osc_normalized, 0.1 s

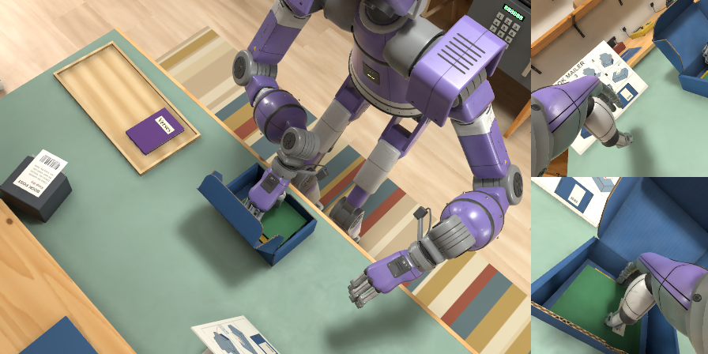R 401 23 778, 2 0 -100, 100 -1 2, 64, tips 16 6 124, 21 85 126, 4 86 126, -13 86 121. L 418 336 907, 20 -7 -98, -92 33 -21, 52, tips 15 -13 124, 21 -80 125, 4 -80 125, -13 -81 121. Base. Camera 961 435 2167, -40 -30 -87, -70 71 7

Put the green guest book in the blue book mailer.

[0.001, -0.002, 0.000, 0.000, 0.000, 0.000, -0.02, -0.001, 0.008, 0.000, 0.000, 0.000, 0.000, 0.000, 0.000, 0.000, 0.000, 0.000, 0.000, 0.000, 0.000, 0.000, 0.000, 0.000, 0.000, -0.09, 0.000, 0.000, 0.000, 0.000, 0.000, 0.000, 0.000, 0.000, 0.000, 0.000, 0.000, 0.000, 0.000, 0.000, 0.000]
